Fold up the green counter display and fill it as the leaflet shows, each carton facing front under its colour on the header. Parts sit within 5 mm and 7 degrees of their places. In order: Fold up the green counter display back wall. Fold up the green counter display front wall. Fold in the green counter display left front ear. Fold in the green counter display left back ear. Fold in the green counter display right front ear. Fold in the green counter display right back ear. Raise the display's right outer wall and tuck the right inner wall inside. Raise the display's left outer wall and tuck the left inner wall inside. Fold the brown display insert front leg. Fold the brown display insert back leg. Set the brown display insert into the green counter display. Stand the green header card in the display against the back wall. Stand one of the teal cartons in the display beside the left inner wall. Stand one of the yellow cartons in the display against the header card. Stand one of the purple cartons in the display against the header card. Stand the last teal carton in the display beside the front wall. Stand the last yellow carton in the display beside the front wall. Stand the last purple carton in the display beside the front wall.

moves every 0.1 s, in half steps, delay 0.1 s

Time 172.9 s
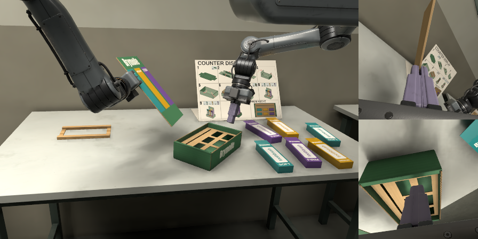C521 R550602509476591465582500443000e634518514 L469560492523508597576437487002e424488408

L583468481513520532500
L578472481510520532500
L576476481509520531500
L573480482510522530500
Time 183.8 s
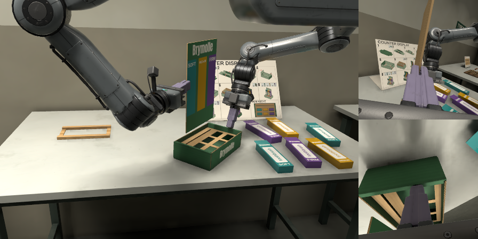C521 R550607510476591465582500443000e633520513 L507559480556483581582499443002e430506408

L506504506492500505500
L512508510484500511500
L514510511480500513500
L514510509483500513500
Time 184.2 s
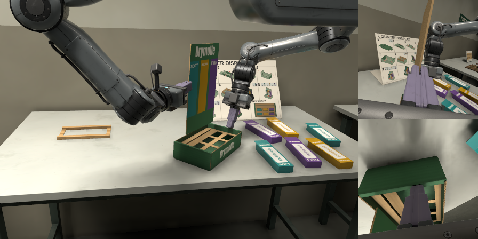C521 R550607510476591465582500443000e633520513 L510561482556495583583499444002e428502408

L507512504489500507500
L500514500
L496512495
L493508493
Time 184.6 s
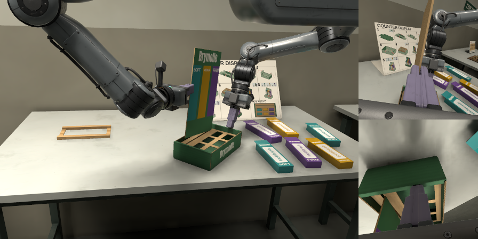C521 R550607510476591465582500443000e633520513 L510563482556501583583498444002e428502409

L488504493
L483504494499500502500
L480504494
L482504496
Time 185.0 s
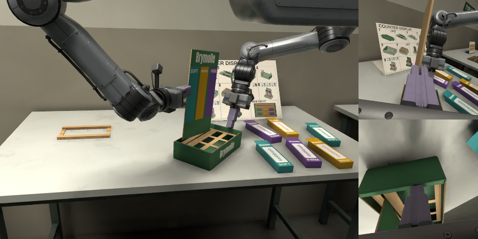C521 R550607510476591465582500443000e633520513 L507564481556500583583498444002e427501408

L486502496
L492502495
L501508491
L506510490
